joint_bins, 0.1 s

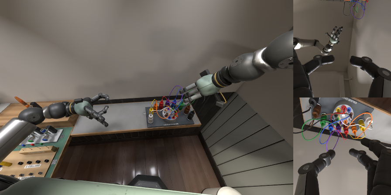R joints 131 59 -111 131 -63 6 41, 509 -181 1170, 43 29 -85, -56 83 0, 30, tips 0 -24 145, 23 47 147, 0 23 147, -23 44 146. L joints -20 61 17 120 -38 48 -40, 430 215 1145, 23 -97 5, 97 23 4, 30, tips 0 25 129, 23 -101 131, 0 -23 130, -23 -100 132. Torso joints 784. Base. Camera 133 7 1512, 69 6 -72, 8 -100 0

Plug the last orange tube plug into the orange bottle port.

133 142 128 123 122 144 98 60 128 128 128 128 128 128 128 128 128 128 128 128 128 128 128 128 128 128 128 60 128 128 128 128 128 128 128 128 128 128 128 128 128 128 128 128
